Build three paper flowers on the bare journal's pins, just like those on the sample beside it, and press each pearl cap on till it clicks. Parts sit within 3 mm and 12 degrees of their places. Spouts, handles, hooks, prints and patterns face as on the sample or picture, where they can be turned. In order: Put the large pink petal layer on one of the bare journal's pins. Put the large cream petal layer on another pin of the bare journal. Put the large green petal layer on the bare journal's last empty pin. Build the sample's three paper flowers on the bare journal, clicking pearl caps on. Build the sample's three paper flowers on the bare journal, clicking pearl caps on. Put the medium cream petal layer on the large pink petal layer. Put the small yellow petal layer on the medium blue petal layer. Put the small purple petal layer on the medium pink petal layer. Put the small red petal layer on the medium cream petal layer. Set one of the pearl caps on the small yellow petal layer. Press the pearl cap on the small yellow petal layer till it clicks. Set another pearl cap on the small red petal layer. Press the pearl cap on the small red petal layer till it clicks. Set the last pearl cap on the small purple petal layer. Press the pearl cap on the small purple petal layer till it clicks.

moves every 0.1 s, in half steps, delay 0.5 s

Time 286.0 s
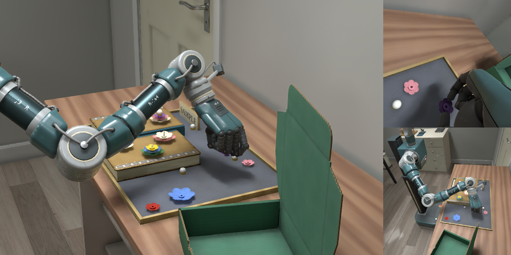C523 R518657584499600502580502440011t517528607i517565608m506543573r490541564l479539558e444637543

R393480530502498505500e528398466
R392486532502498505500e525410483
R392492532502498505500e524424500
R398500530e523438512
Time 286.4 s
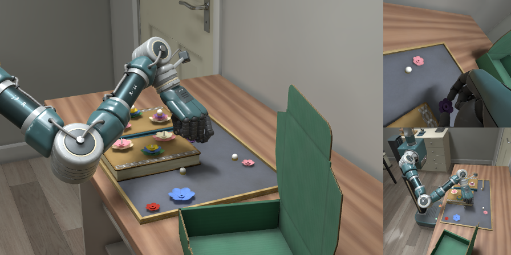C523 R498652590499600503581503442011t517528607i517565608m506543573r490541564l479539558e443632535

R409508528503500503500e520456520
R427512523e516472524
R451512513501500503500e510486513
R473508508e506490507
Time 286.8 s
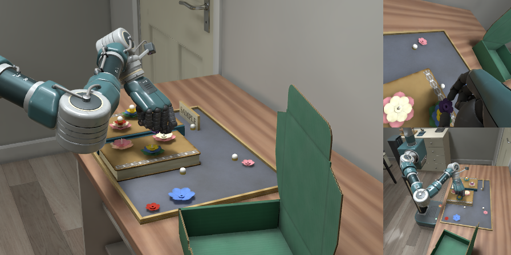C523 R476649596497600505582505443011t517528607i517565608m506543573r490541564l479539558e450611527

R487504505e503492503
Re502490501
hold
R497500501
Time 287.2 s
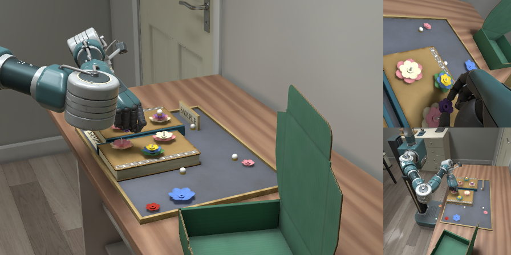C523 R460650600496600506582507443011t517528607i517565608m506543573r490541564l479539558e454602531

hold
hold
R497504501e500496496
R496512500e500492500
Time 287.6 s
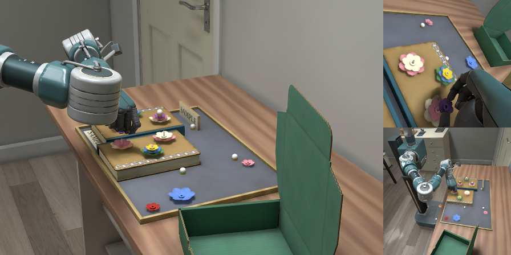C523 R457651601495600506582507443011t517528607i517565608m506543573r490541564l479539558e455600532

R496516500e501490498
R497514503e502490496
R497510501e501488498
R498508499e500488496
R498506499e500490496
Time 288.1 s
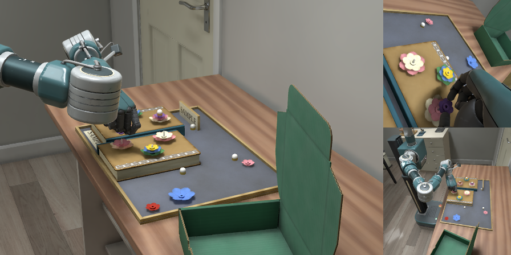C523 R457652601495600506582508443011t517528607i517565608m506543573r490541564l479539558e455600532

R497504501e501490498
R497504501e501490498
R497504501e499498497
hold
